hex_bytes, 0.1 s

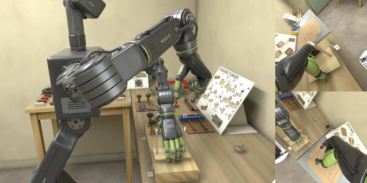R 136 238 693, -32 94 -12, 88 34 32, 26, tips 15 18 124, 15 75 126, 7 44 74, -10 40 66, -22 39 60. L 96 525 851, 2 100 1, -6 -1 100, 86, tips 15 4 124, 21 -97 125, 4 -97 124, -13 -97 121, -28 -93 108. Base. Camera 1407, -1 29 96, 100 5 0

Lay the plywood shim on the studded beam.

800800800800800800BA28008008008008008008008008008008008008008008008008008008008008000EA8008227FC8007E47FF8007E67FE8007DA80080D800800800800800
